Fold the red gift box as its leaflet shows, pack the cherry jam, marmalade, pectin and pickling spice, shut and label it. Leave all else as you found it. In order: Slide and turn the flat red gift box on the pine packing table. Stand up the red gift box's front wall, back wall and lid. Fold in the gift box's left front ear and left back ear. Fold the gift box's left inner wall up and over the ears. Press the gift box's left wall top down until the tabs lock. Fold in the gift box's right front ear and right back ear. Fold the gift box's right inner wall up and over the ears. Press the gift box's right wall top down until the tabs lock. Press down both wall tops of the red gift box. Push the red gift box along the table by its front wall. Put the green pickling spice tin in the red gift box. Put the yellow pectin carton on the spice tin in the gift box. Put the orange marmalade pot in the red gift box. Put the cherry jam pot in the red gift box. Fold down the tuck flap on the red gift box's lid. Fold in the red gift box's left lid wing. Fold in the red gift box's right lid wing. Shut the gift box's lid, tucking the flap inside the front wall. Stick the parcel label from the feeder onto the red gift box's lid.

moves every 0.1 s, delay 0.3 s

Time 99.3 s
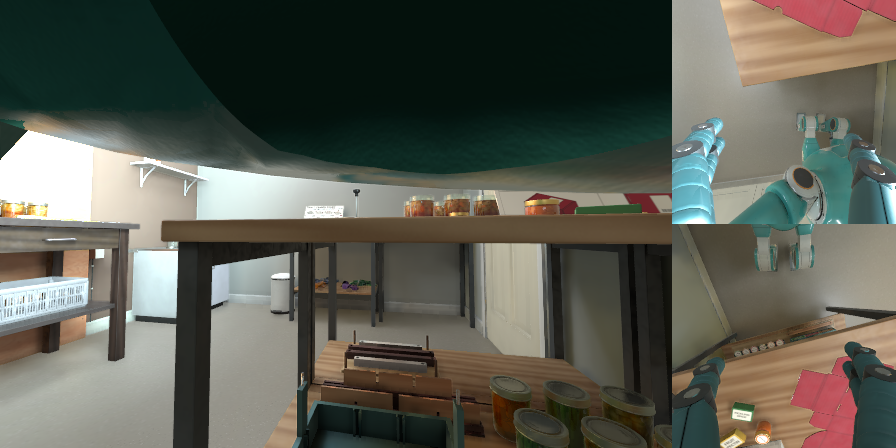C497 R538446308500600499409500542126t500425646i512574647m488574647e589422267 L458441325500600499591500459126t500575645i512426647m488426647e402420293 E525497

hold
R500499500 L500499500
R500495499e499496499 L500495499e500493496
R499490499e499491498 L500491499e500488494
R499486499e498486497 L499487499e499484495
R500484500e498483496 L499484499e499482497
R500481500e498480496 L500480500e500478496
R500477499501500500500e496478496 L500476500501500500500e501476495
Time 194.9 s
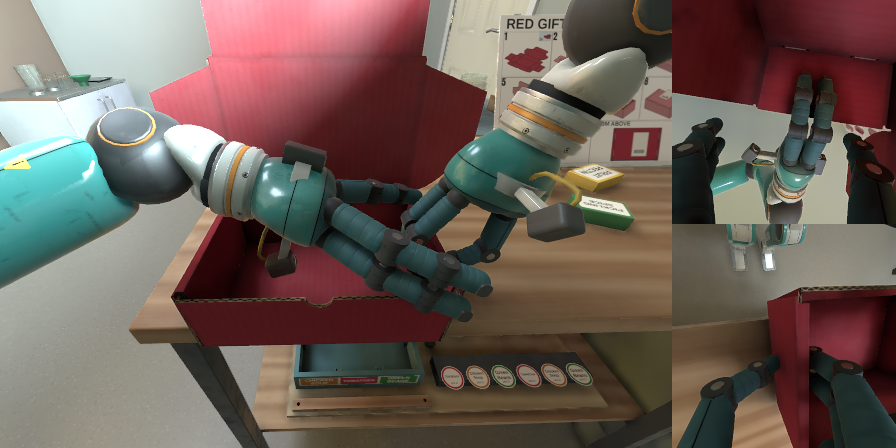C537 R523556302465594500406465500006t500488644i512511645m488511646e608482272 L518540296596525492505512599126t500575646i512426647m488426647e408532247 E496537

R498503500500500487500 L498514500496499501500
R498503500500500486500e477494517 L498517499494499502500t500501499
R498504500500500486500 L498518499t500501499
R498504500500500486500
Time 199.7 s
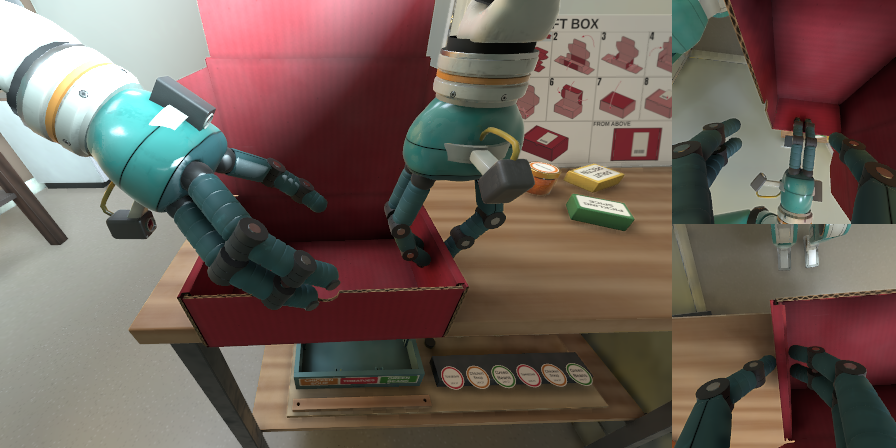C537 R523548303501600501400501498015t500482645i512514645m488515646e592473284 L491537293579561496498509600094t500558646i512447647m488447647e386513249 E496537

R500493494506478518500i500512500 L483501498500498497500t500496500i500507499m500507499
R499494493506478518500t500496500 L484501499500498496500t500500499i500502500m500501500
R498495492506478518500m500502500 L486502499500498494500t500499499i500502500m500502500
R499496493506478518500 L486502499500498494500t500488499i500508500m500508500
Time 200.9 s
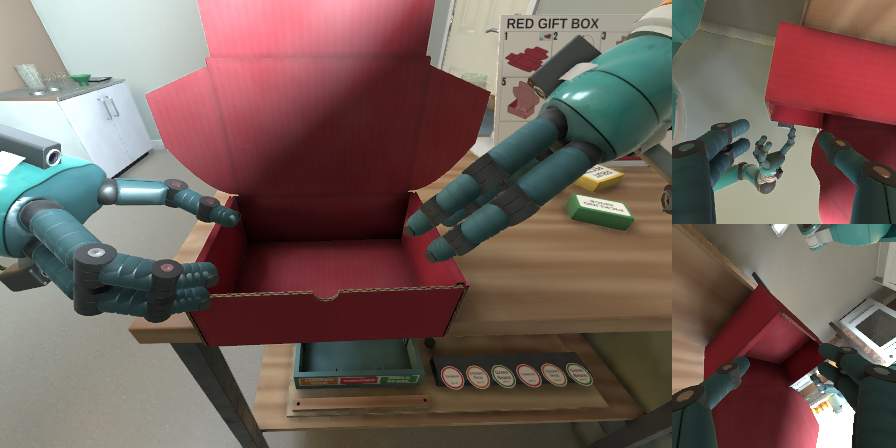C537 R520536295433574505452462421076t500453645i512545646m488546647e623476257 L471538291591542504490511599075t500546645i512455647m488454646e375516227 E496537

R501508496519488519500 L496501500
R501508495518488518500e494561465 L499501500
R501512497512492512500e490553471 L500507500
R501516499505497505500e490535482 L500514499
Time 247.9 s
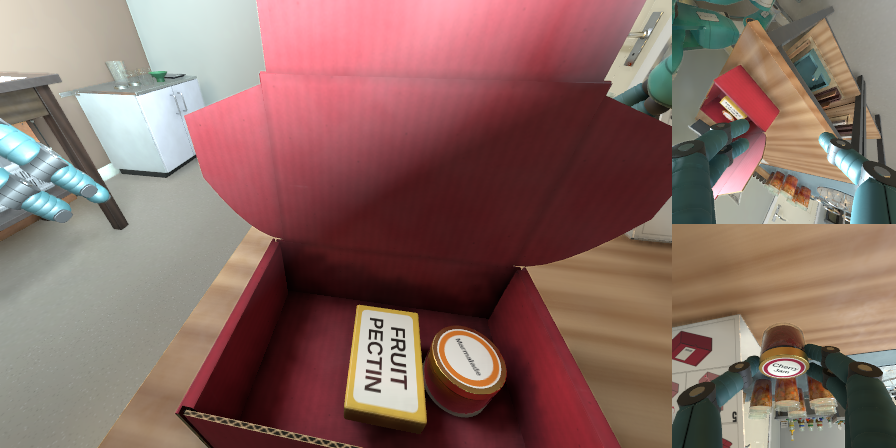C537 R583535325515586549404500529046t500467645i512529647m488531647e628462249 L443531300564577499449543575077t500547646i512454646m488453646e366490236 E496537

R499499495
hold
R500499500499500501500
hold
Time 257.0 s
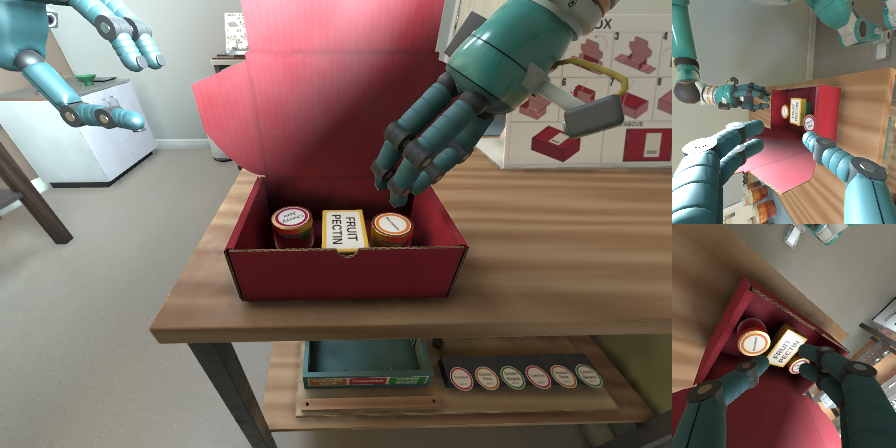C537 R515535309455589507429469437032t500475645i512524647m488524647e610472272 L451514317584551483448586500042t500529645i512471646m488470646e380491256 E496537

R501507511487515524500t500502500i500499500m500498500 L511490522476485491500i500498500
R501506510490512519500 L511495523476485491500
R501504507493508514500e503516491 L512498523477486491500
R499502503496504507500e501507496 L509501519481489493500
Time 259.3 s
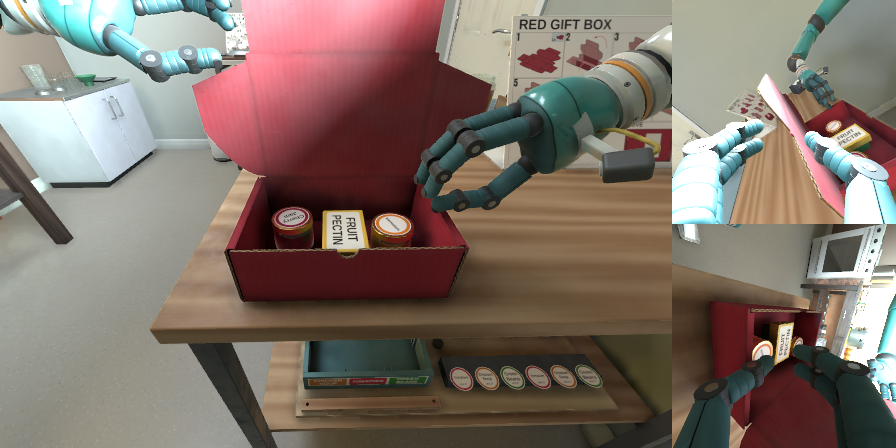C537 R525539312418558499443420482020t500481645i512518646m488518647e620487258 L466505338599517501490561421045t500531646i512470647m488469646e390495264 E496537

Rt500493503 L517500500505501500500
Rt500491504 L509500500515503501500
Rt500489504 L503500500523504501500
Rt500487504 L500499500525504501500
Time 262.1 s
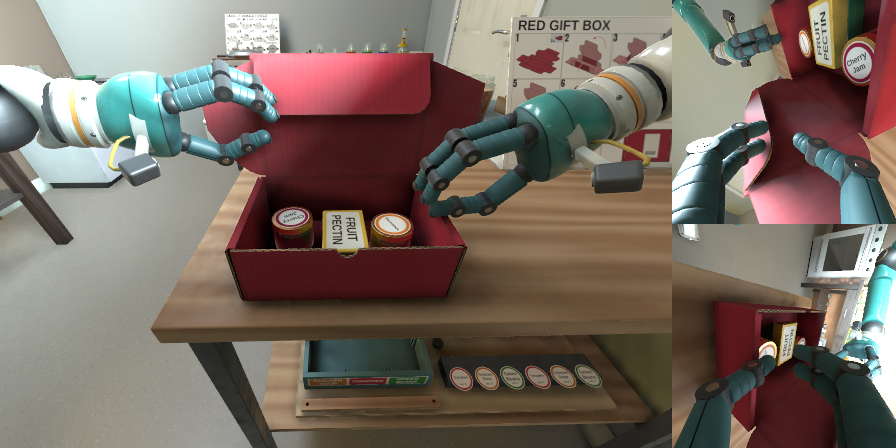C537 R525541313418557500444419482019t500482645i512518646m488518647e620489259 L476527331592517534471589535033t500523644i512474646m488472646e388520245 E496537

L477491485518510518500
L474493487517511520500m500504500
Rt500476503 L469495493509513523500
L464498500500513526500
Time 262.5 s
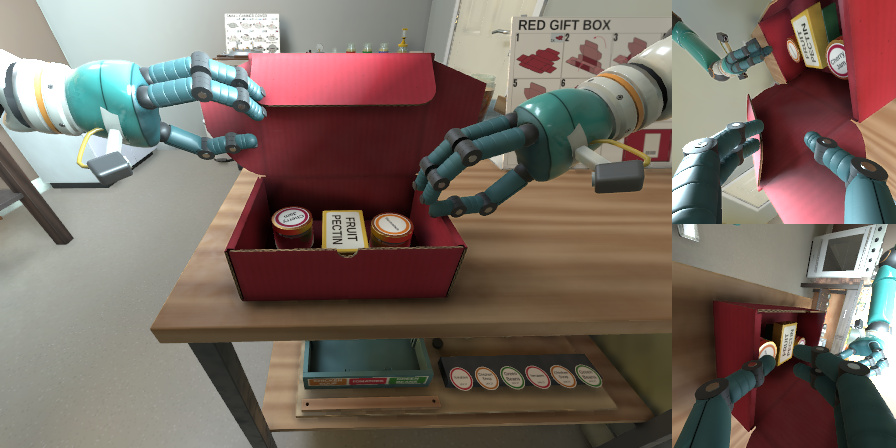C537 R525541313418557500444419482019t500482645i512518646m488518647e620489259 L471525328592525530463578550046t500531646i512470647m488466647e385517244 E496537

L464500508495511527500
L470503513495511527500
Rt500477504 L488504522498511523500
L508506530501511518500
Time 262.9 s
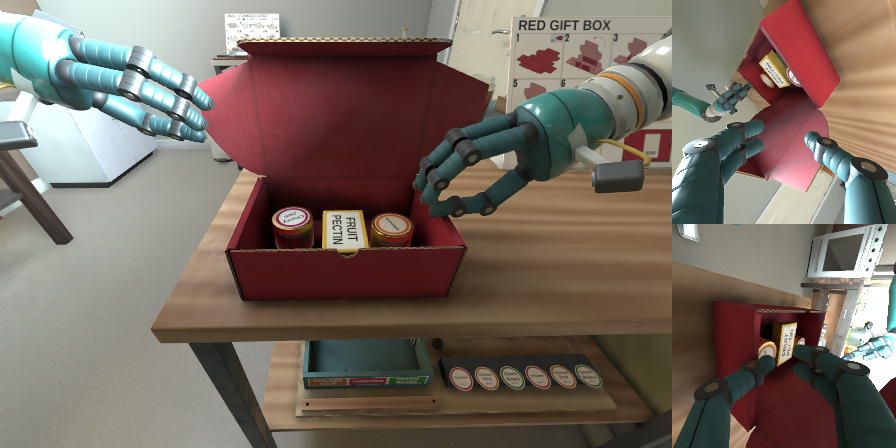C537 R525541313418557500444419482019t500481645i512518646m488518647e620489259 L459524325585548520452559565045t500531646i512470647m488470647e377503246 E496537

Rt500478504 L527505524500505510500m500499500
L537502512497498503500
L528500504497496500500
hold
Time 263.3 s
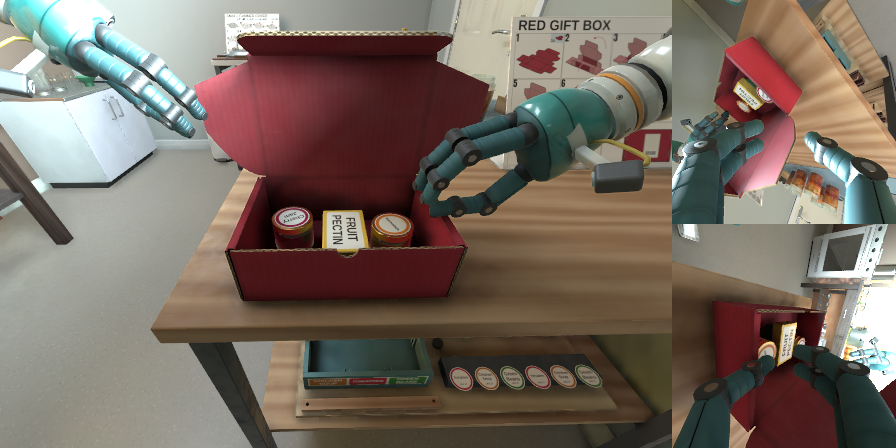C537 R525541312418557500444419482019t500481645i512518646m488518647e620489259 L454526334565576505446542573045t500531646i512470647m488470647e384490261 E496537

L502500501
hold
Rt500478504
hold
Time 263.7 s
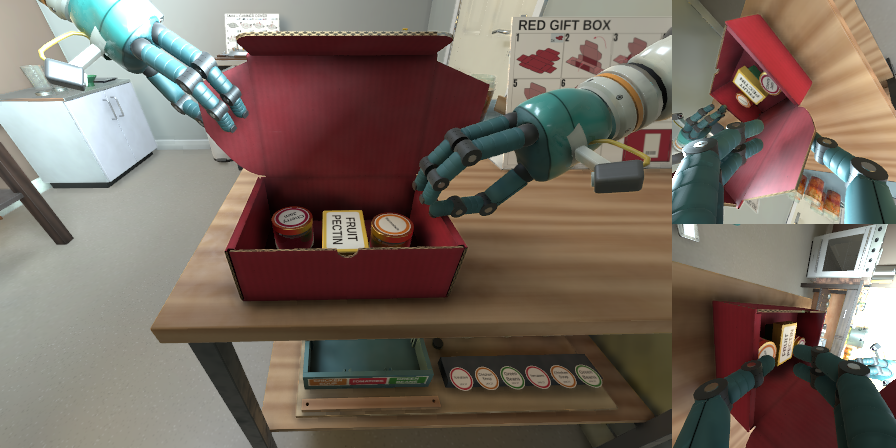C537 R525541313418557500444419482019t500481645i512518646m488518647e620489259 L463526335564577505443543570045t500531646i512470647m488469647e390490266 E496537

L500502502
Rt500479504 L500502503
hold
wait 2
L501500501492491499500
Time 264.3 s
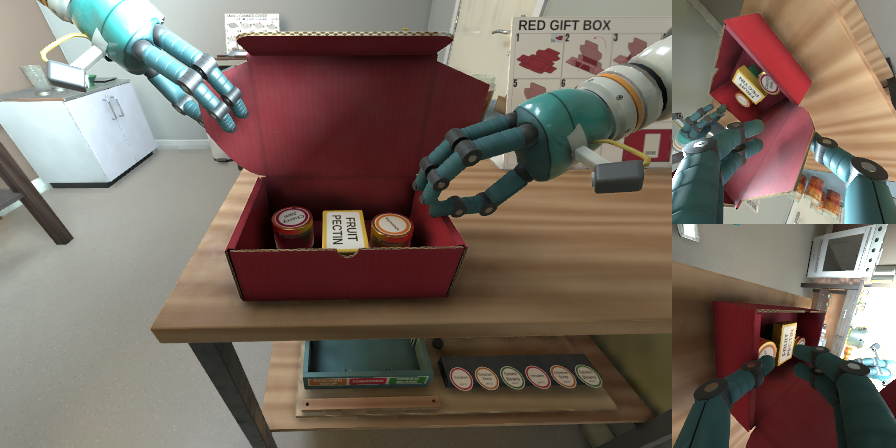C537 R525541313418557500444419482019t500481645i512518646m488518647e620489259 L463527336564577506443543570045t500531646i512470647m488469647e390490266 E496537

L502498501485482498500
L502498500482478498500e499500500
L502498498481478498500
L503499495481478498500
Rt500479504 L504498493481478498500
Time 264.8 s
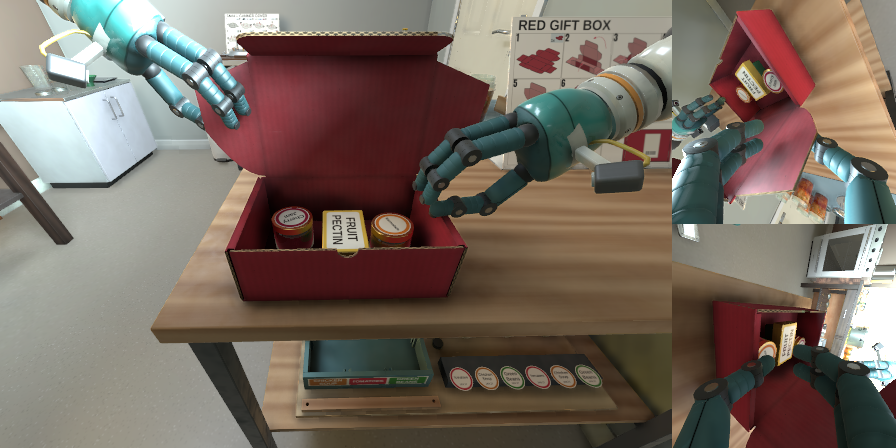C537 R525541313418557500444419482019t500481645i512518646m488518647e620489259 L463526336564576506437548561045t500531646i512470647m488469647e390489267 E496537

L505499492481479498500
L504499493484481498500m500501499
L496500496496495499500t500498499
L487501499509511501500
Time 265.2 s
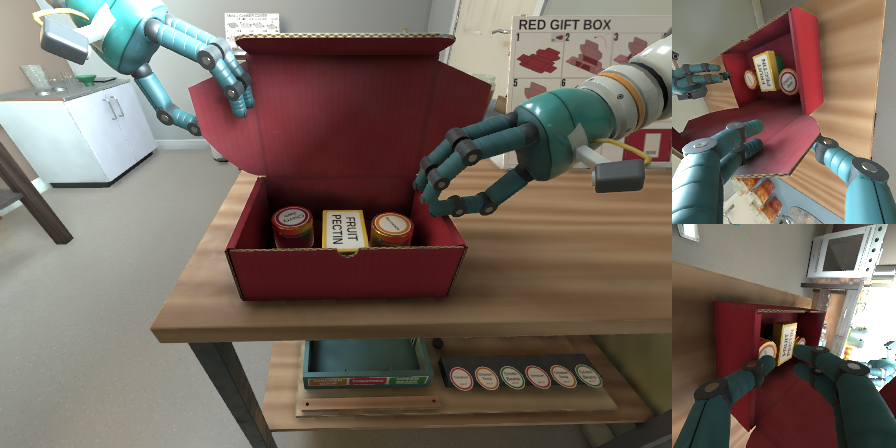C537 R525541312418557500444419482019t500482645i512518646m488518647e620488259 L464525334564577506424561523046t500533646i512470647m488469647e389489266 E496537

Rt500480504 L482502500515519502500t500498499m500501500
L480503499515519502500
L472502495510513501500
L465501492505506500500
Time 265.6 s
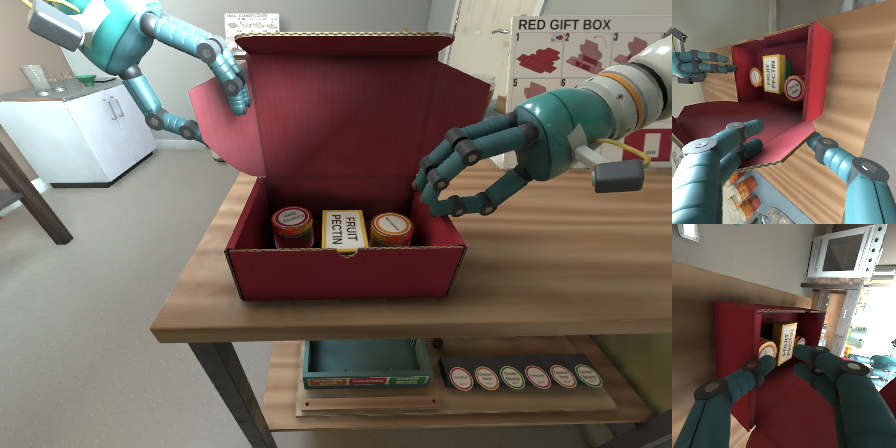C537 R525541313418557500444419482019t500482645i512518646m488518647e620489259 L463525331564577506423563508045t500532645i512470647m488469646e386488264 E496537

L469503499506506498500t500501500
L478507511511511495500t500501501
L488510522514515494500
L495511528517517493500
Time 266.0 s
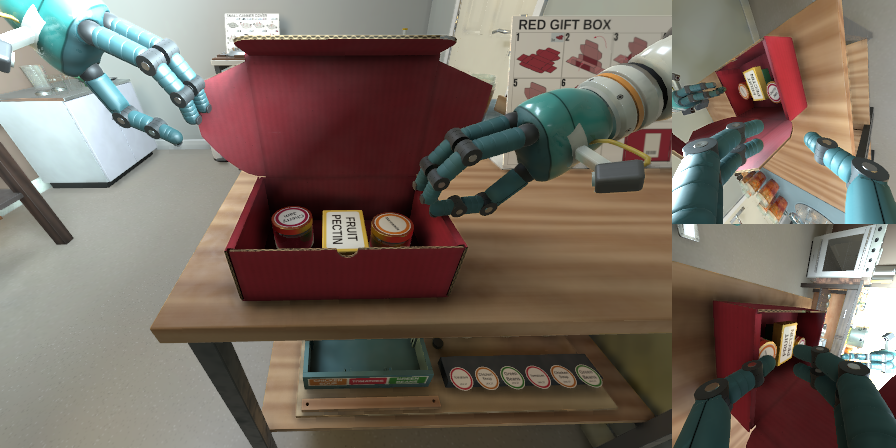C537 R525541312418557500444419482019t500482645i512518646m488518647e620489258 L453525329564577505426559532044t500531645i512470647m488470646e381488259 E496537

L499509530518518493500
L503510528518518492500
L517507524516517491500
L528505519512515492500
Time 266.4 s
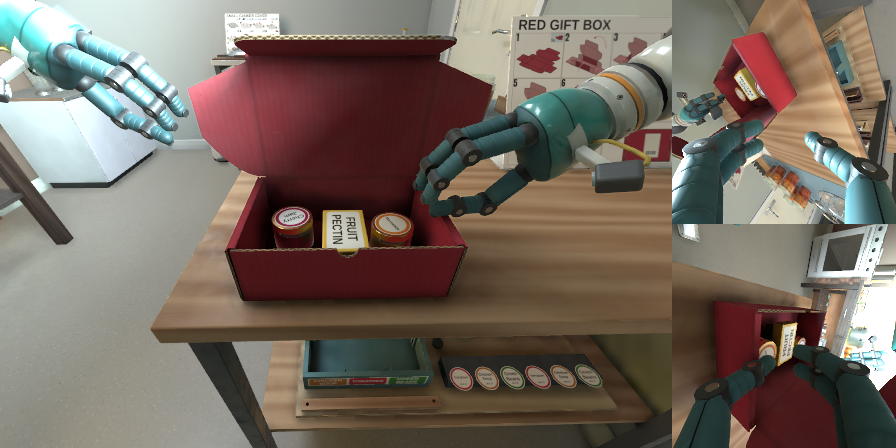C537 R525541313418557500444419482019t500482645i512518646m488518647e620489259 L445528336572569506441557558045t500532646i512470647m488470646e384493260 E496537

L522502511507509495500
hold
hold
L499501502
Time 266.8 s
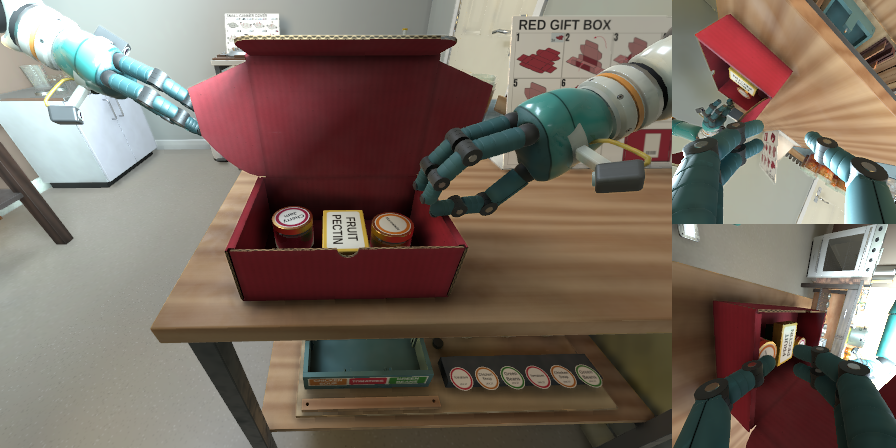C537 R525541313418557500443420482019t500482645i512518646m488518647e620488259 L450530345581558502464549579045t500532646i512470647m488470646e400495271 E496537

L500502502
hold
hold
hold
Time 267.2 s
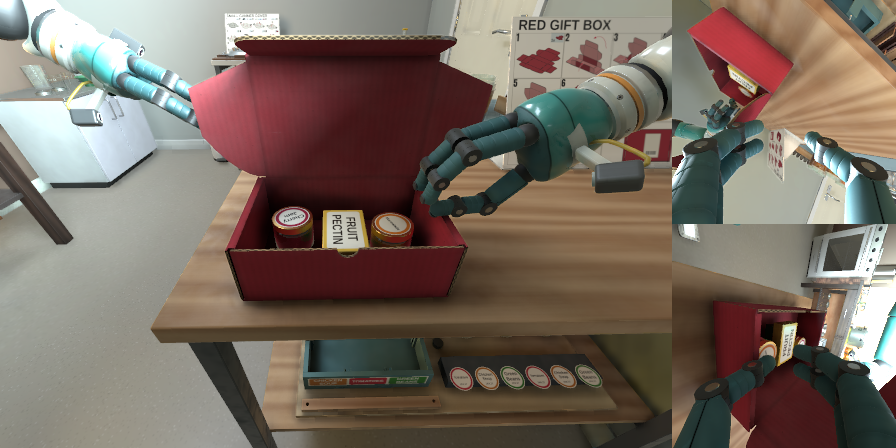C537 R525541313418557500444420482019t500482645i512518646m488518647e620489259 L454530347583556500469546583045t500532646i512470647m488470646e402495272 E496537

L504501490503502500500
L508501479506504500500
L509505474508505500500
L512509476508505500500
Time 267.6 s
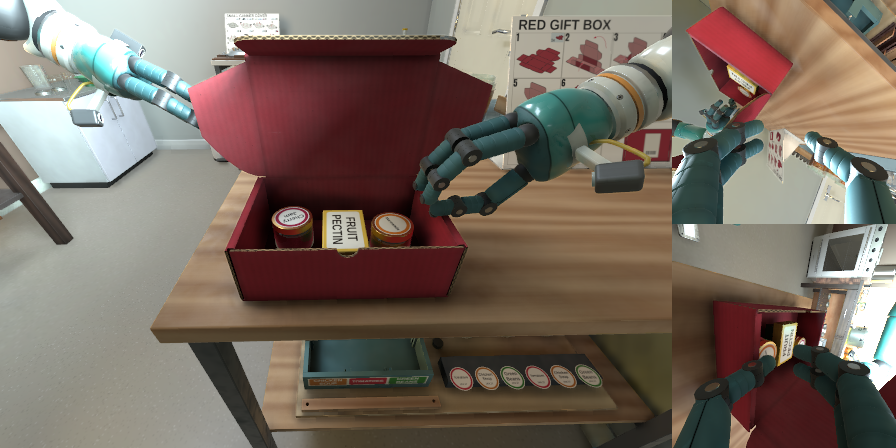C537 R525541313418557500444419482018t500482645i512518646m488518647e620489259 L454530346583556500469546583045t500532646i512470647m488470646e402495272 E496537

L518509482507505500500i500499500
L525506489506504500500
L529504496
L530503499498499500500m500497501
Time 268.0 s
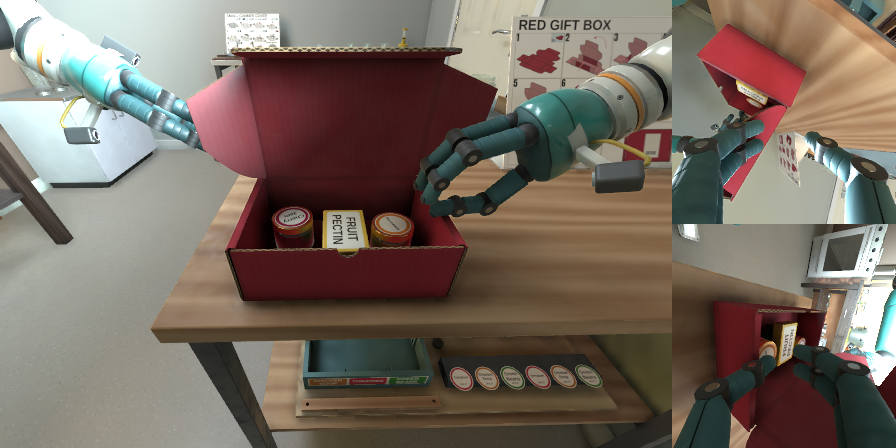C537 R525541313418557500444419482019t500482645i512518646m488518647e620489259 L459533336583556500475536590045t500532646i512470647m488470646e393501263 E496537

L529503500490494500500
L527504501484490499500m500495502
L521504503481487499500m500495502
L516503504480486500500e509502505
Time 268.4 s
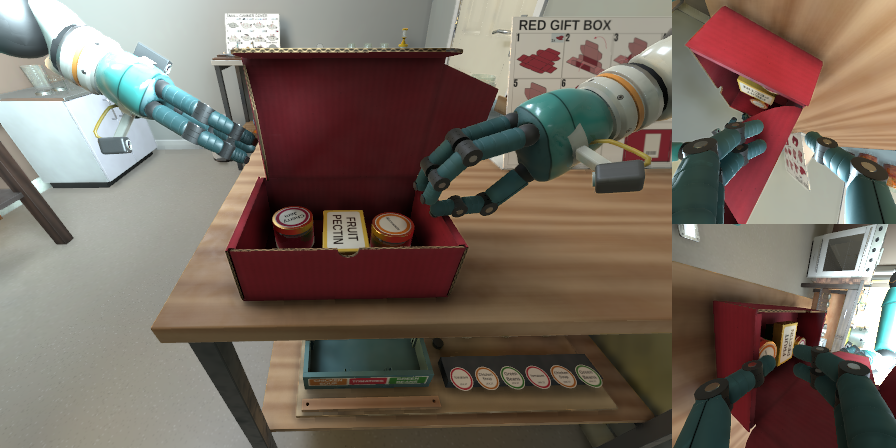C537 R525541313418558500443420482019t500482645i512518646m488518647e620489259 L469534333583556500476535591044t500532646i512470647m488473645e394504263 E496537

L511502505480486500500
L508503505481487499500
Rt500479503 L505503504484490499500t500499499m500500499
L503502503488493500500m500501499
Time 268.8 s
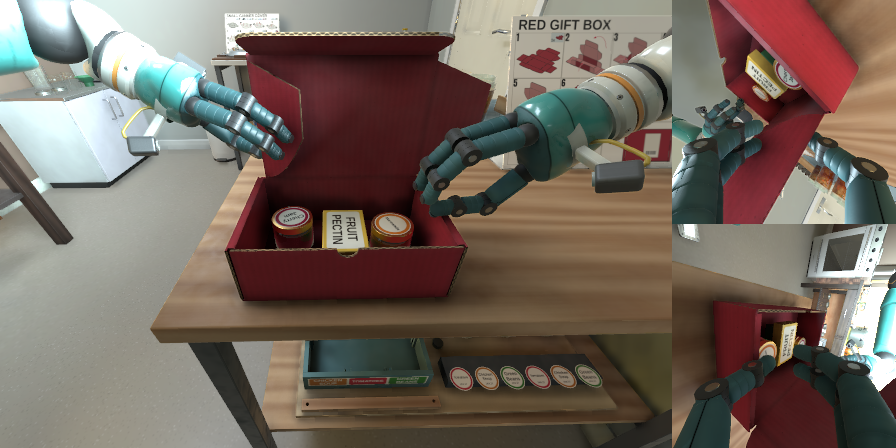C537 R525541313418557500444419482019t500482645i512518646m488518647e620489259 L478535334583556500461558572047t500532646i512470647m488467648e398505265 E496537

L502502502493496500500
Rt500479504
Lm500502500
Lt500498500
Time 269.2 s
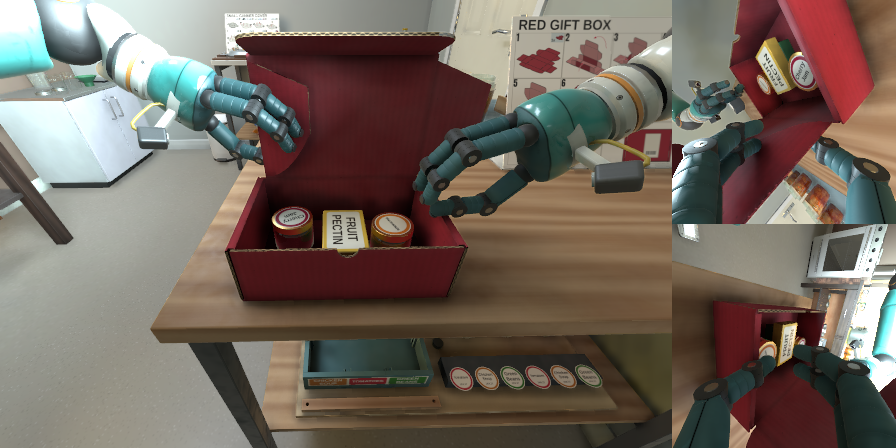C537 R525541312418557500444419482019t500482644i512518646m488518647e620489258 L479535335583556500452571553047t500532645i512470647m488468647e400504266 E496537

R500508500
R498501499 Lm500503499
R496493499 L500501501501500500500
R494486500 L498500500508505501500
R497483502501500500500t500483501i500506500m500506500 L495499499515510501500t500499501m500503500
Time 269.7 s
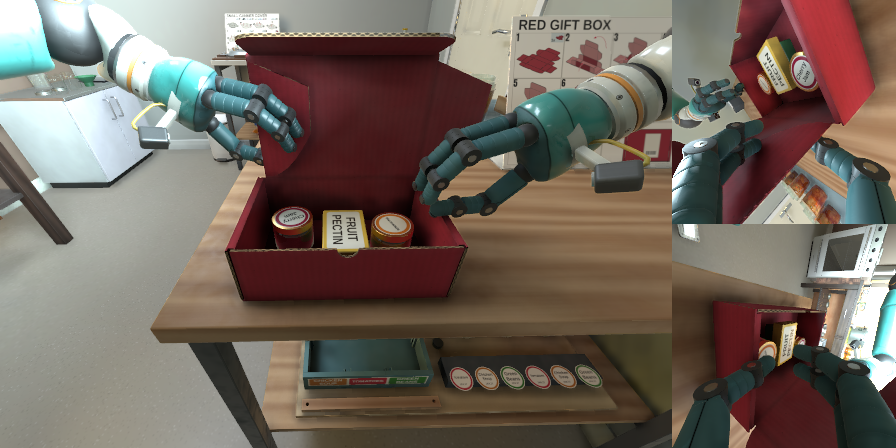C537 R525541313418557500444419482019t500482644i512518646m488518647e620489259 L479535335583556500452571552046t500532645i512470647m488468647e400504267 E496537

R512483509507496496500t500485498i500513500m500513500e503484500 L493498498519513500500m500503500
R529486516513492492500t500502498e505481498 L492499498520513500500m500503500
R537488520515491491500t500509498e506482497 L490499498520513501500t500501500m500503500
R538490521515490490500t500512499 L487500499518513501500
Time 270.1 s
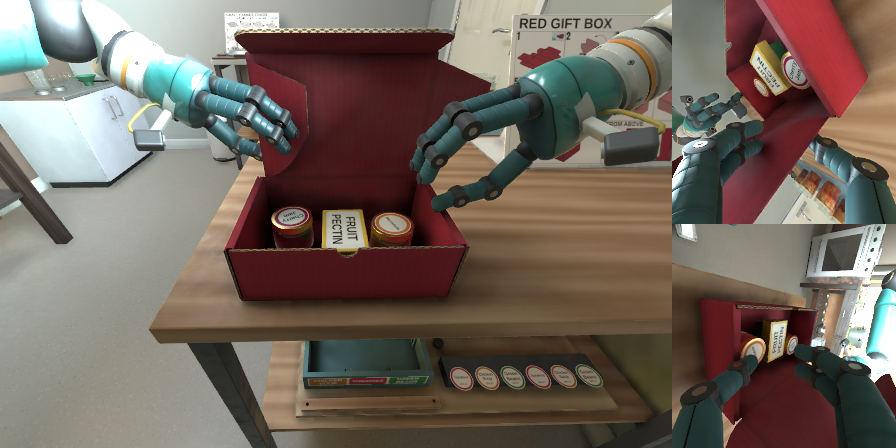C537 R523534313419558500443420480043t500460648i512520647m488520647e620486259 L478535334583556500458562566045t500531646i512470647m488469646e399504266 E496537

R535489524516489490500t500507499 L481498500516511500500
R529490528516488490500 L476498500513508500500t500495500i500504500m500505500
R517495532516485491500 L472501497503502500500t500487500i500512500m500511500
R502499533515484492500 L472502493492495500500t500496499i500503500m500502500
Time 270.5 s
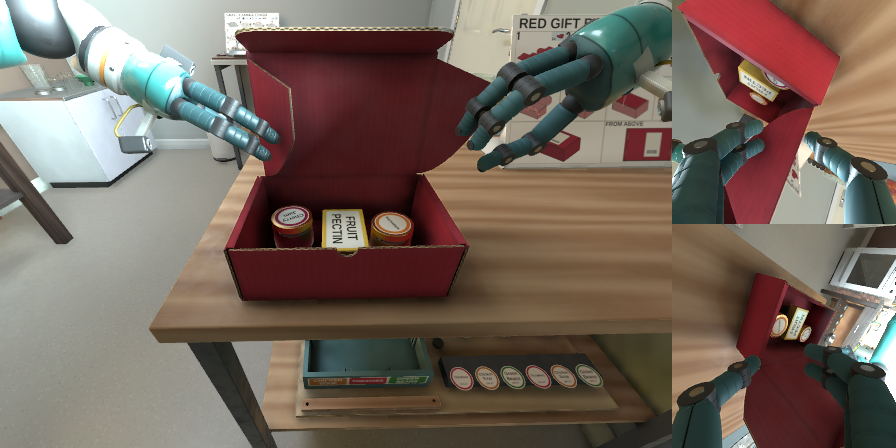C537 R539529321428569504437436456047t500466646i512530647m488530647e622478258 L473534334583556500473540588044t500532646i512470647m488471647e397505264 E496537

R481500523508491495500 L481502484484490500500t500488496i500510498m500510498
R467500510500500498500e481499519 L492502475479487500500t500496500i500504500m500503500
R475500501 L499503470477485499500t500493499i500505499m500505499
R490500499499502500500 L501503470477485499500t500486495i500512496m500511496
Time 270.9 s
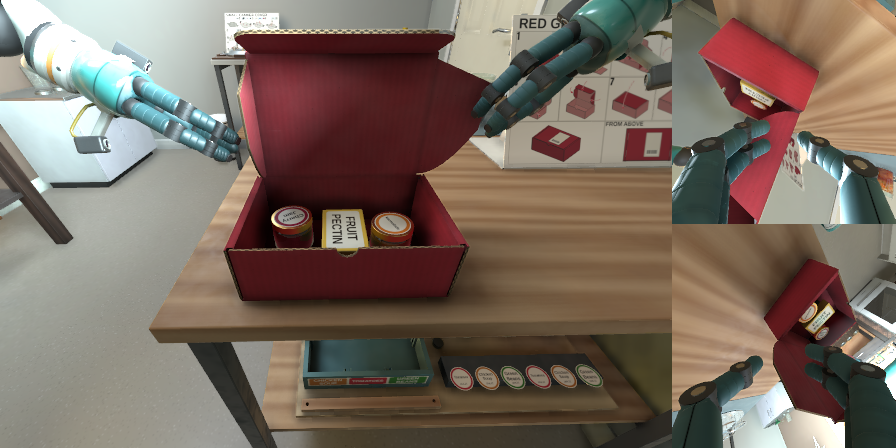C537 R545526335435576506443456431045t500468646i512531647m488530647e618477264 L462533332583556501473540588030t500524645i512476647m488477647e391504261 E496537

L504504472477485499500t500498500i500502500m500502500
L508503477478485499500t500493498i500507499m500506499
L513505481477485500500t500508504i500495503m500495503
L518506484478486500500
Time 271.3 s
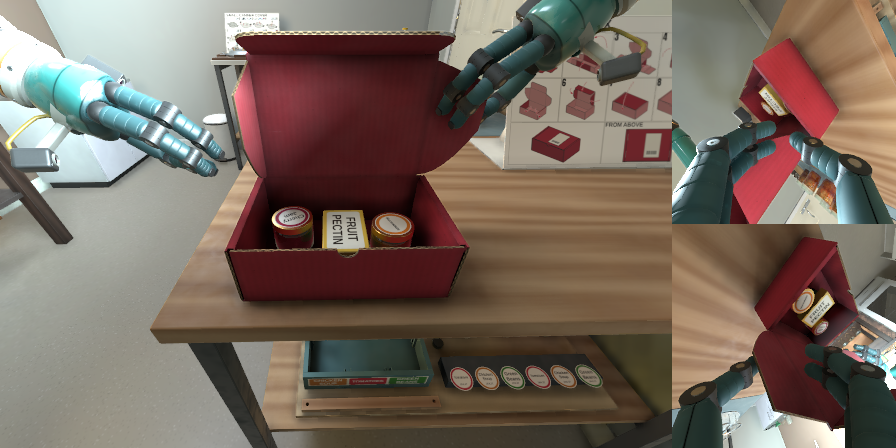C537 R536526336436577506441456433045t500468645i512531647m488530647e613477269 L461534321583556500458562566014t500515643i512483645m488484645e382504252 E496537

L526506491482488500500
L529507498487491500500i500498500
L521509500492495500500m500499500
L508512500t500501500
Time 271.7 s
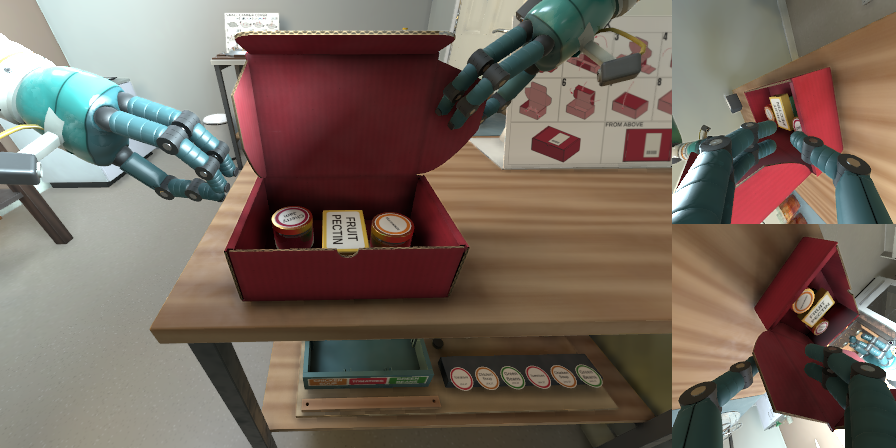C537 R536527336436577506441456433045t500468645i512531647m488530647e613477269 L467536312582557500445579528017t500517645i512483647m488483647e378503248 E496537

L500513500
L499512500
L500509500
Lt500506502
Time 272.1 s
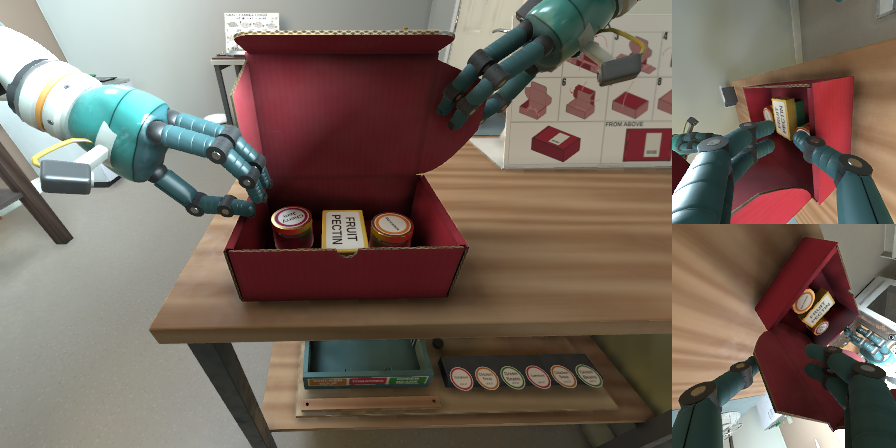C537 R536527336436577506441455433045t500468645i512531647m488530647e613477269 L474540312582557500444581517019t500518645i512482646m488482647e382504251 E496537

R500501501 L500505499t500508503
Lt500510503
R500500501499501500500 Lt500512503
R499498501493509501500 L500506499t500513504
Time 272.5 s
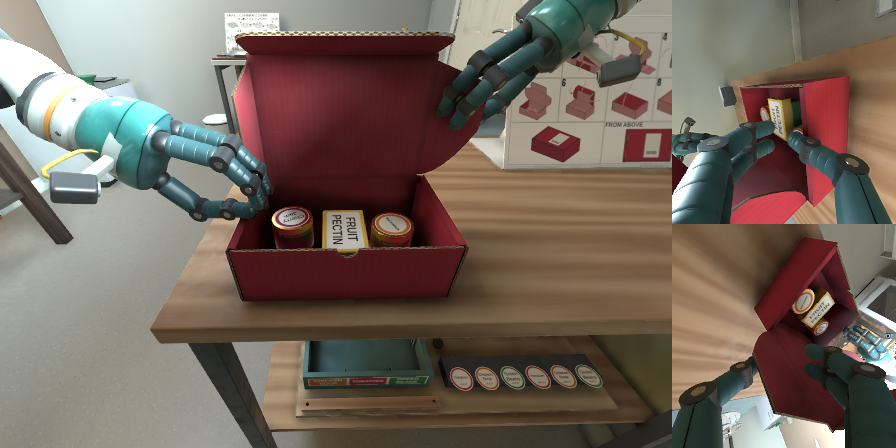C537 R536527336436577506441455433045t500468645i512531647m488530647e613477269 L474542312582557500444581517013t500512643i512482646m488482647e382506251 E496537

R498497500486517501500 L500507499t500514504
R498497498483520501500 L500508499t500515504
R498498497482521502500 Lt500516505
R497498494482521502500 Lt500518505
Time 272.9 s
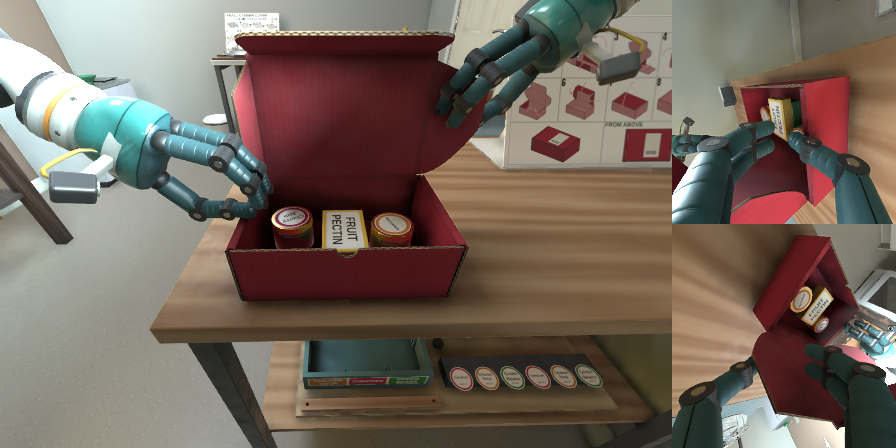C537 R536527336436577506437452438045t500468645i512531647m488530647e612477269 L474542312582557500444581517014t500513643i512482646m488482647e382505251 E496537

R496498493482521501500 Lt500519505
R495498493482521501500e503490498 Lt500521505
R496499494485518501500 Lt500522505
R504500496497504500500t500502500 Lt500523505
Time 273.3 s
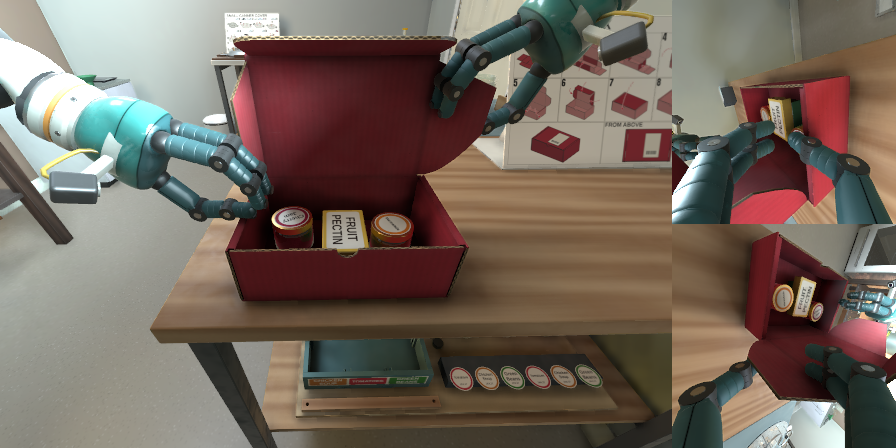C537 R535526334436577505424438479046t500467646i512531647m488531647e613475269 L474542312582557501444581518014t500513643i512482646m488482647e382505251 E496537

R513501499509488500500 Lt500523505
R518501500516480499500 Lt500524505
R520501500516480499500 Lt500525506
R526500496511487499500m500499500 Lt500526506
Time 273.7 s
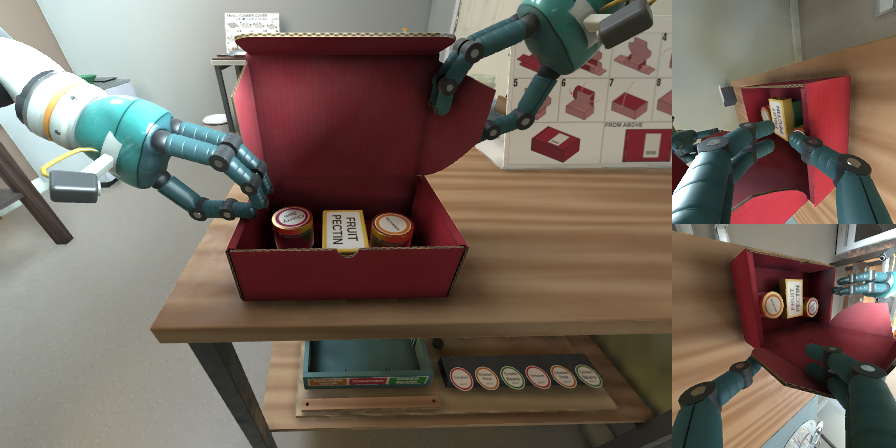C537 R535525331436577506423436497046t500468646i512531647m488532647e614473268 L474541312582557501444581518015t500514643i512482646m488482647e382505251 E496537

R533500494506493500500 Lt500526505
R531502500506493502500 Lt500526505
R524506510509490505500e504507494 Lt500527504
R513508520513486507500t500499500
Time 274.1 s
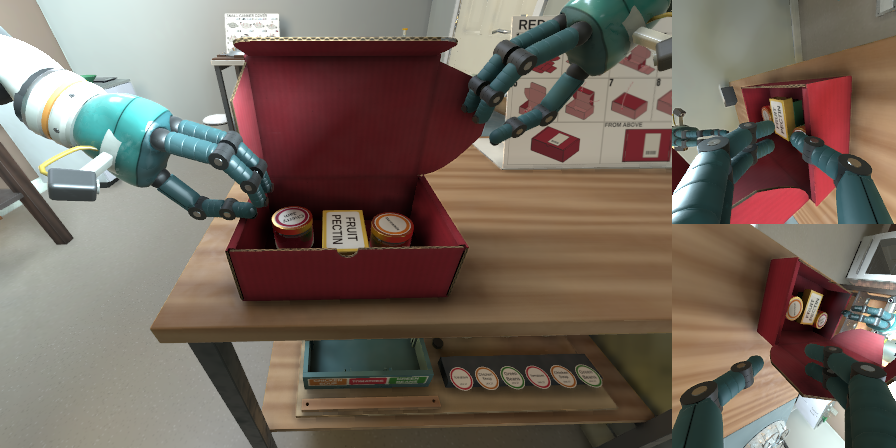C537 R543526330436577505426441468045t500469646i512531647m488531647e618474264 L474541312582557501444581518017t500516644i512482646m488482647e382505251 E496537

R505509528516483508500 Lt500528504
R500509531518482509500
R495509529518482509500 Lt500528504
R482506524516483509500
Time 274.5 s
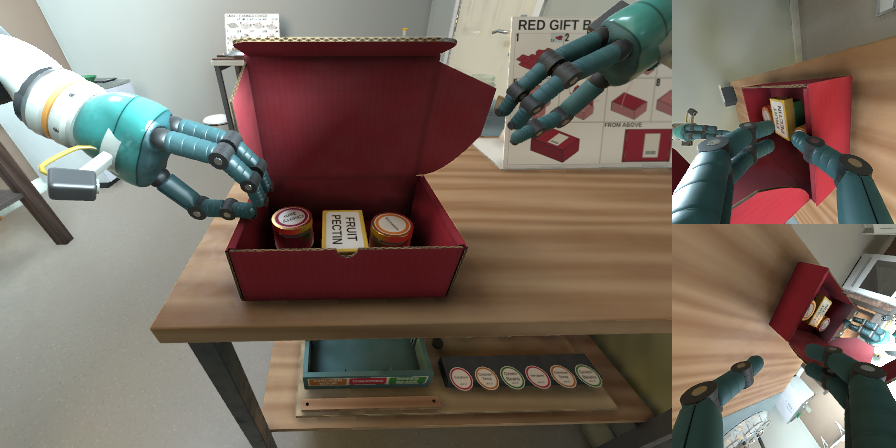C537 R554528335429570506438442446045t500469646i512531647m488531647e620478261 L474541312582557501444581518018t500517645i512482646m488482647e382505251 E496537

R470503516513485509500
R473501500510489506500 Lt500528504
R484501485509492502500e510503491
R490505477509494500500e519502484
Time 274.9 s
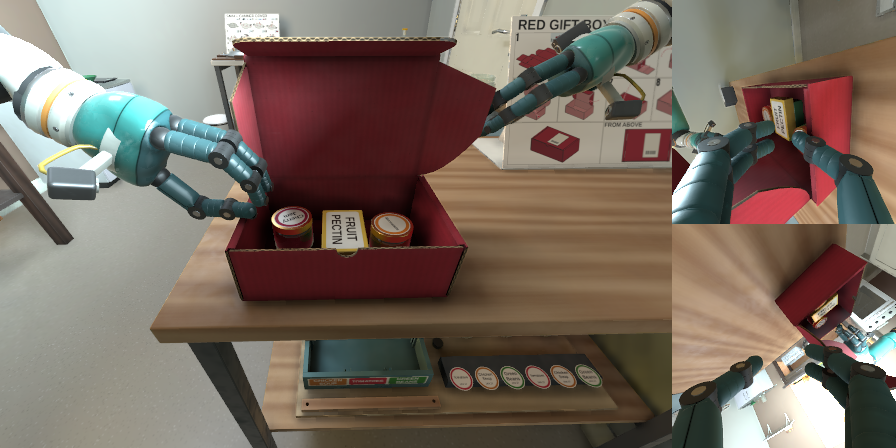C537 R549531345419559502463452420045t500468646i512531647m488531647e609488270 L474541312582557501444581518018t500517645i512482646m488482647e382505251 E496537

R488510477508495500500e516505484
R481508484507496501500
R475505491505496500500
R472503496500499500500
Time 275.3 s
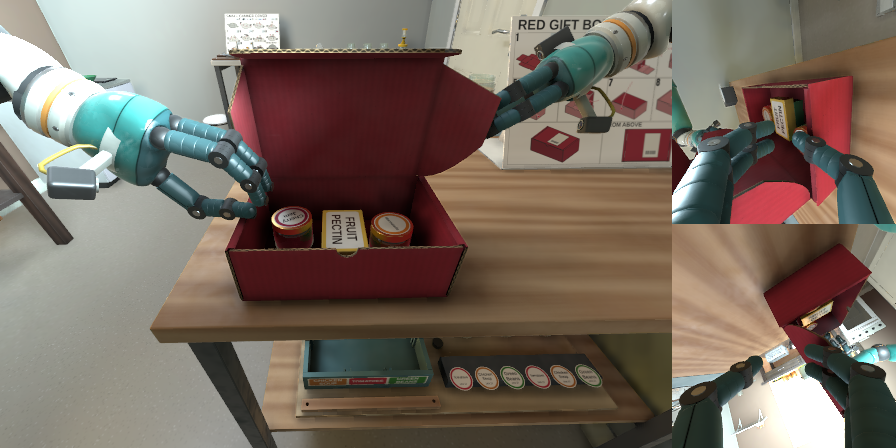C537 R541532339417556500475462411045t500468646i512530646m488530647e609491269 L474541312582557501444581518019t500518645i512482646m488482647e382505251 E496537

R470502498495503500500m500503501
R471503499489508500500m500505501
R474504500484511499500e493497508
R480503502481513499500m500504501e493495508
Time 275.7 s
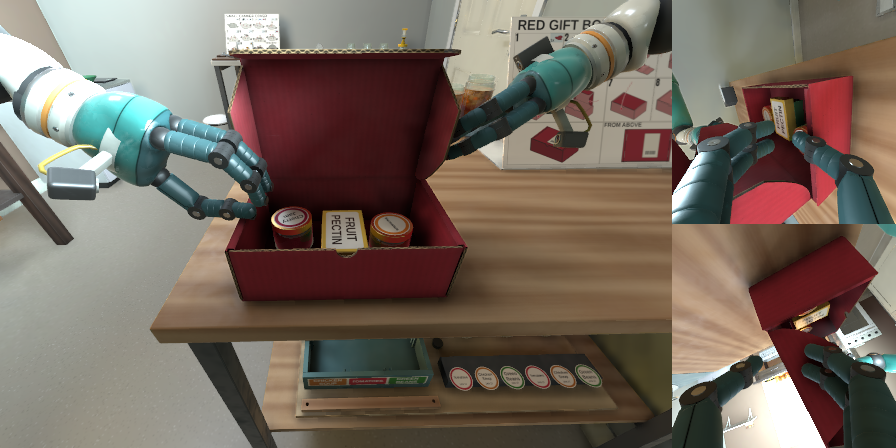C537 R533534335417556499478467408044t500468646i512530646m488527645e610494267 L474541312582557501444581518019t500518645i512482646m488482647e382505251 E496537

R485503504480513499500m500503501e493496507
R489503505481514500500t500501500e494497506
R492503505481513500500
R495502504484510500500m500499500
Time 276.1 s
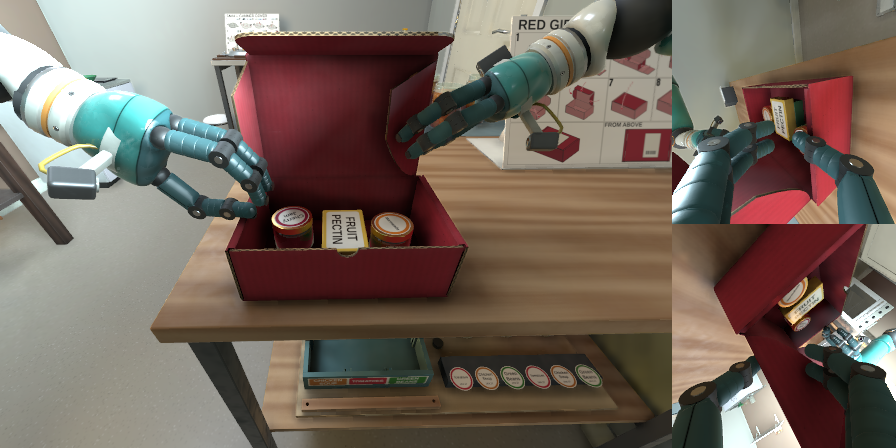C537 R523535334417556499464446424047t500467646i512530646m488532647e607493270 L474541312582557501444581518019t500518645i512482646m488482647e382505251 E496537

R496502503489507500500
R498502502494504499500t500502499 Lt500527504
Rm500498500
hold
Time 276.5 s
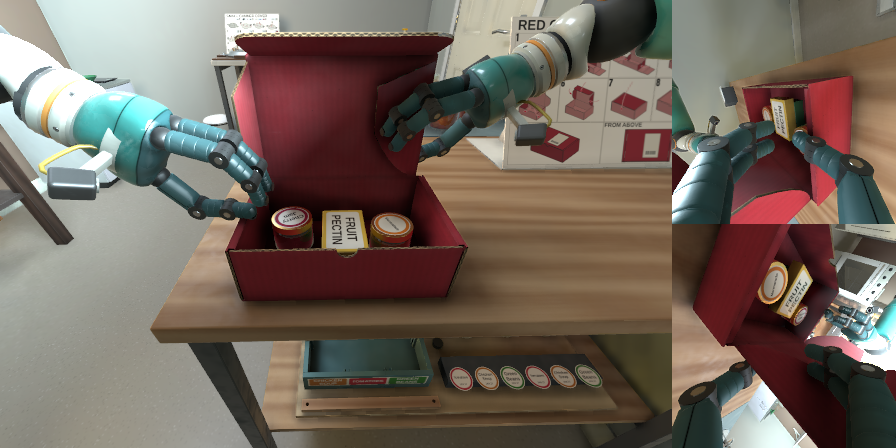C537 R520536336417555499454430446047t500467646i512530646m488533647e604492272 L474541312582557501444581518019t500518645i512482646m488482647e382505251 E496537

R499501501500500500500
Rt500505499i500497499m500496499 L499511500
Rt500508499i500494499m500494499 L500507500
R500501501501499500500t500509499m500493499 L502502500
R502500499507495500500 L503497500
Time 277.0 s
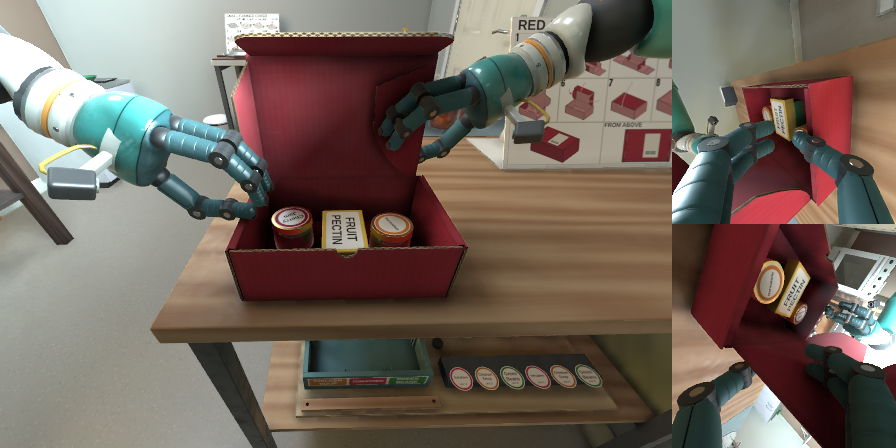C537 R519536336417556500452428449047t500467645i512530646m488532647e604492273 L474541312582557501444581518019t500518645i512482646m488482647e382505251 E496537

R505499498515490500500t500505499i500499500m500495499 L504494500t500521503
R508498498519487500500t500502499i500501500m500498499 L504492500t500515502e502500501
R509498498520487500500t500502500i500499501m500497500 L500491501500499500500t500508501
R511499499519487501500t500501500i500500501m500498500 L482491500499497502500t500501500
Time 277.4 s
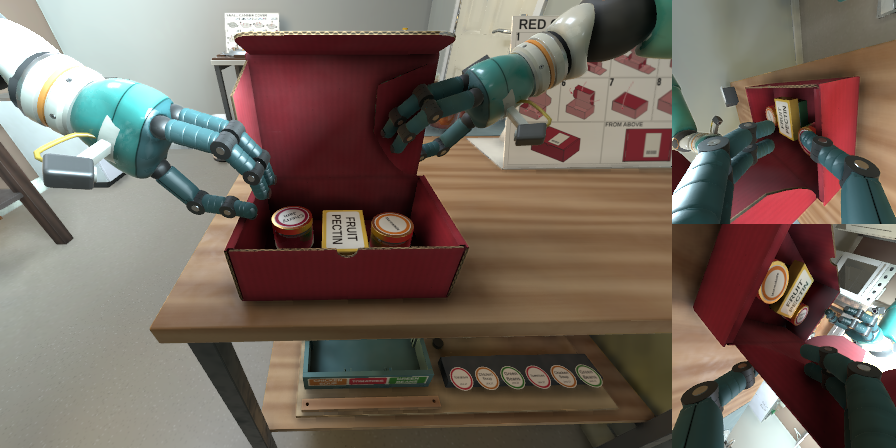C537 R520536336417556500455433442038t500472645i512525646m488529646e605492272 L476538311582557500443581517030t500529648i512482646m488482647e382504251 E496537

R513499499518487501500e506501495 L463492501497495504500t500490499
R518499500516489500500 L458492509496493505500t500483497
R523499500512492500500t500495501i500505500m500503500 L464491521496492505500t500483497
R529500499503498500500m500504500 L477489534497493506500
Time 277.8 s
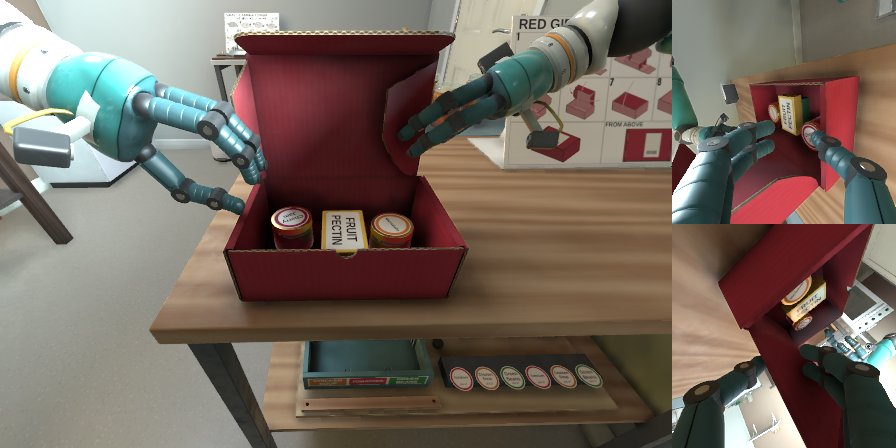C537 R524534335417556500469454417036t500473645i512525646m488528646e607494270 L471534312580559502441579515039t500538649i512482646m488482647e380502251 E496537

R529503491494504500500t500503500i500496500m500497500 L488489543498496506500
R519503474485510500500t500510500i500492500m500489500 L498487546502504508500
R508502456479514500500i500490500e531486470 L504485547506511510500
R502501448476515500500t500507498i500495499m500495499e531481468 L508484547508514510500
